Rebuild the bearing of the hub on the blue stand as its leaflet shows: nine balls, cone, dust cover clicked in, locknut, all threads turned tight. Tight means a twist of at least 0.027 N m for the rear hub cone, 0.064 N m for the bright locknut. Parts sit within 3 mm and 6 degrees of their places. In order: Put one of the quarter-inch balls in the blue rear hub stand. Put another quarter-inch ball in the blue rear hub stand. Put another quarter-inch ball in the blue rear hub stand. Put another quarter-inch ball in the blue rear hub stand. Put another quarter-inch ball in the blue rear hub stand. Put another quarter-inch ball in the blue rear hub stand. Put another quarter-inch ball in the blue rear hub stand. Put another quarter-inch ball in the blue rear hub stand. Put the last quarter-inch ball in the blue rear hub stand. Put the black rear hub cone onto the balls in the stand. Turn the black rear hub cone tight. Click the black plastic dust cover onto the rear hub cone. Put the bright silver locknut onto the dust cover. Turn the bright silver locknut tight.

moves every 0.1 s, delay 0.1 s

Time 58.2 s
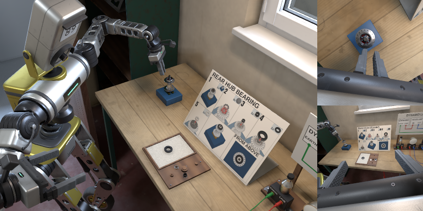C540 R448643369570526567571490430110e382692355 L507712564526596492471500404015e431667604

hold
L502492495
L505486487501500499500
L510491473
L513500461
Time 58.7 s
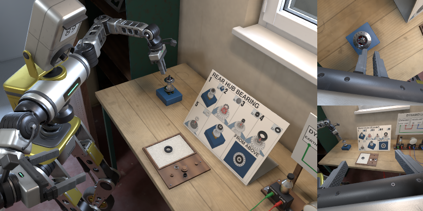C540 R448643369570526567571490430110e382692355 L509708560527596493471501404015e433666604

L515506455
L515510453
L516511452501500499500
L516512453
L515512453500500499500
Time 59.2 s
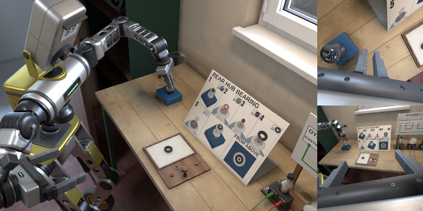C540 R448643369570526567571490430110e382692354 L517713535528596494471502404015e456664597

L515512453
Re500501500 L515512452500500499500e540499468
L515513452500500498500
L516512453499500498500
L515513453499500499500
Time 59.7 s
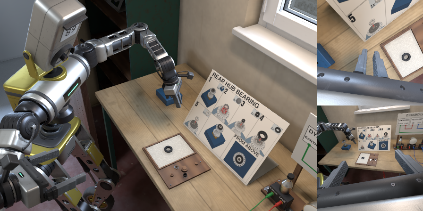C540 R448643369570526567571490430110e382692354 L526720508529595494471503404015e479665580

L515513453499500498500
L516514453
L516515454499500498500
L516516454498500498500
L516517454498500498500e513506456
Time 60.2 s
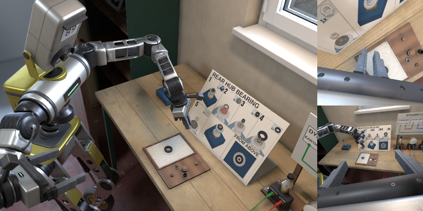C540 R448643369570526567571490430110e382692354 L534727482532595493472502404015e493669557

L516518455498501497500e510509455
L516521457e506512456
L516525461498500498500
L514525470498500497500
L511525481
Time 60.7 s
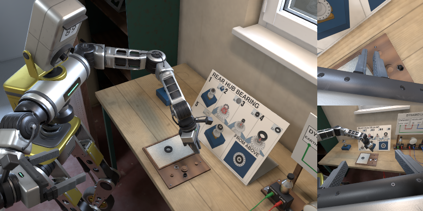C540 R448643369570526567571490430110e382692354 L543740459535593490472500404015e498675532

L508520491
L506514498499500499500
L505510500
L504508500
L502505500
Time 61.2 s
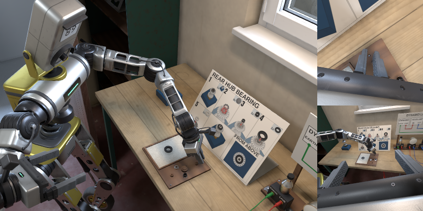C540 R448643369570526567571490430110e382692354 L547748455537592489471500404015e497681525

L501503500
hold
hold
hold
L500500500500500500485
hold
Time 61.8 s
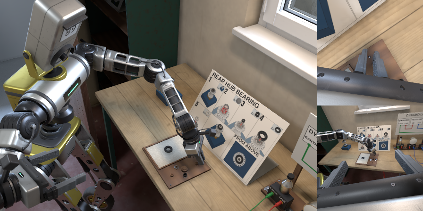C540 R448643369570526567571490430110e382692354 L547749455537592489471500404015e497681524

hold
hold
L500498500
L500494500
L498485506500499500500
L496474516500498501500
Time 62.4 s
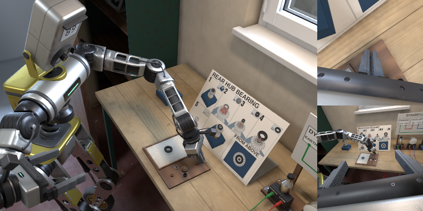C540 R448643369570526567571490430110e382692354 L547748455537592489471500404005e497681524

L494469529500496502500
L491471540500496502500
L490475547500496502500
L489479550500496502500
L489481551500496502500
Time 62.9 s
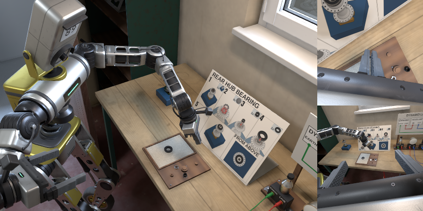C540 R448643369570526567571490430110e382692354 L543734472536593491477499403005e497673543

L489482552501496503500
L488484553501496503500
L488486553500496503500e479489541
L488486553500496504500
L488487553500496505500
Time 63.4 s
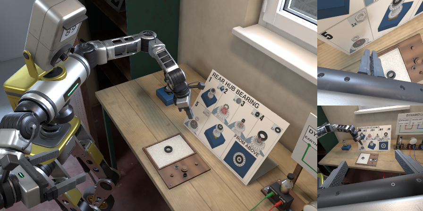C540 R448643369570526567571490430110e382692354 L537724500532594493485498401005e488668569

L488487552501496506500
L488487552501496506500
L487487553501496506500
L487487553501496507500
L487487553501495508500
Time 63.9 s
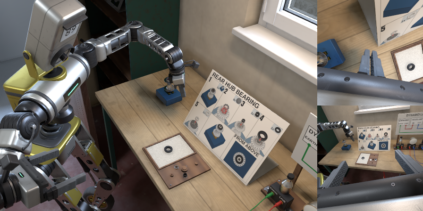C540 R448643369570526567571490430110e382692354 L530717529523597496493498400005e471665587

L487488553501495508500
L487490552501496508500
L487492551501496508500
L489500543501496508500
L492511530501496508500
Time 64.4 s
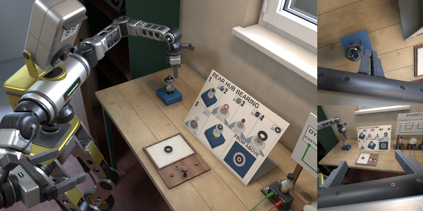C540 R448643369570526567571490430110e382692354 L522710558509600498501498400005e457664597

L495518517501497507500
L497518507501498503500
L498515501
L499512500
L499509500
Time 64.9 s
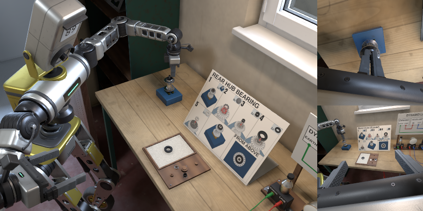C540 R448643369570526567571490430110e382692354 L519718567500600500506500400005e454665598

L500505499
L500502499
L500501500
hold
hold
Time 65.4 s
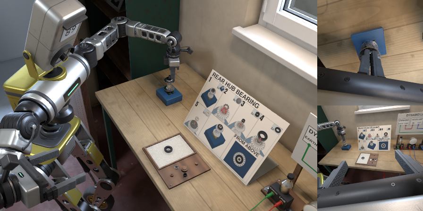C540 R448643369570526567571490430110e382692354 L519721567500600500506500400005e454665598

hold
L500500500500500500510
hold
hold
hold
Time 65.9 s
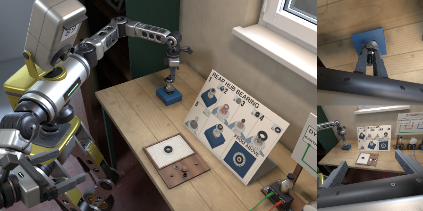C540 R448643369570526567571490430110e382692354 L519721567500600500506500400015e454665598

hold
L500496500
L500492500
L500487500
L499484499500499499500
